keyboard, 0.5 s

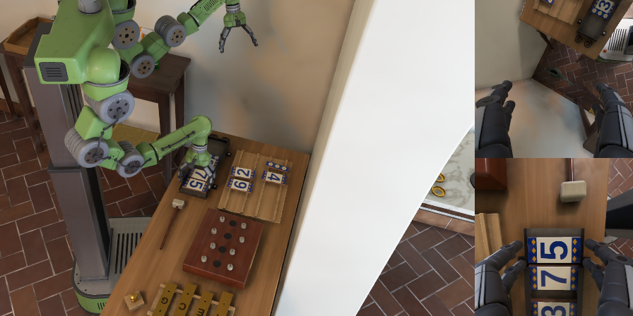R -54 1359 1205, -4 98 -19, -97 1 25, 97, tips 18 -56 147, 18 56 147, -18 57 147, -18 -56 147. L 88 1048 1716, 21 97 -15, -96 18 -20, 126, tips 18 74 147, 18 -74 147, -18 -74 147, -18 74 147. Base. Camera 2209, 6 71 70, 100 -8 0

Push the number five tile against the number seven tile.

R> d1 r7 s2 k5 q17 l1 x35 thumb 0 10 0 index 0 -18 0 middle 0 -17 0 ring 0 19 0
